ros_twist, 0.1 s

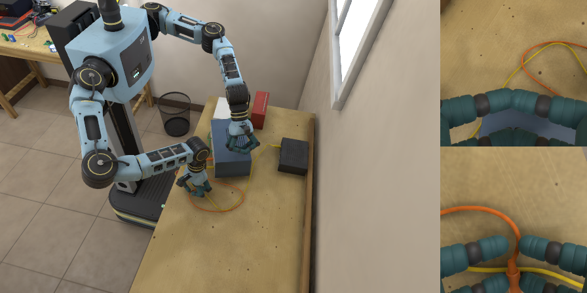R 419 -284 6, -4 -17 -98, -92 38 -3, 6, tips 19 -11 109, 19 11 109, -19 12 109, -19 -11 109. L 573 -157 139, 29 -46 -84, -86 -50 -2, 0, tips 19 3 108, 19 -6 110, -19 -5 107, -19 5 107. Base. Camera 653 -798 946, -16 62 -77, 96 28 2

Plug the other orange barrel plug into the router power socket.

right_twist: {linear: {x: 0.000, y: 0.000, z: 0.000}, angular: {x: -0.06, y: 0.01, z: 0.00}}
right_gripper: {position: 0.006}
right_thumb: {thumb_x: 0.000, thumb_y: 0.000, thumb_z: 0.000}
right_index: {index_x: 0.000, index_y: 0.000, index_z: 0.000}
right_middle: {middle_x: 0.000, middle_y: 0.000, middle_z: 0.000}
right_ring: {ring_x: 0.000, ring_y: -0.005, ring_z: 0.010}
left_twist: {linear: {x: 0.000, y: 0.000, z: 0.000}, angular: {x: 0.00, y: 0.00, z: 0.00}}
left_gripper: {position: 0.000}
left_thumb: {thumb_x: 0.000, thumb_y: 0.000, thumb_z: 0.000}
left_index: {index_x: 0.000, index_y: 0.000, index_z: 0.000}
left_middle: {middle_x: 0.000, middle_y: 0.000, middle_z: 0.000}
left_ring: {ring_x: 0.000, ring_y: 0.000, ring_z: 0.000}
cmd_vel: {linear: {x: 0.000, y: 0.000}, angular: {z: 0.00}}
